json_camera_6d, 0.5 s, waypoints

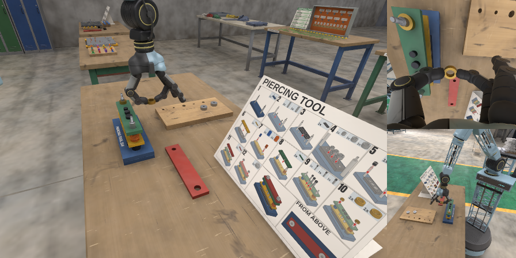R -148 -98 769, 2 84 55, 90 -25 35, 23, tips 0 -27 158, 30 99 175, 0 20 160, -30 105 171. Base. Camera 471, 1 -84 -54
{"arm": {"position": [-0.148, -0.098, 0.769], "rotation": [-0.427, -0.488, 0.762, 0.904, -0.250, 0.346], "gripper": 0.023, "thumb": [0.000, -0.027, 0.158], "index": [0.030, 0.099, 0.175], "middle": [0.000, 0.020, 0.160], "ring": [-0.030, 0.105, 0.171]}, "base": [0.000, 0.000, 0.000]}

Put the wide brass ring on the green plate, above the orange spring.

{"arm": {"position": [-0.179, -0.077, 0.661], "rotation": [-0.419, -0.492, 0.763, 0.908, -0.236, 0.346], "gripper": 0.008, "thumb": [0.000, -0.023, 0.156], "index": [0.030, 0.095, 0.176], "middle": [0.000, 0.014, 0.158], "ring": [-0.030, 0.098, 0.175]}, "base": [0.000, 0.000, 0.000]}
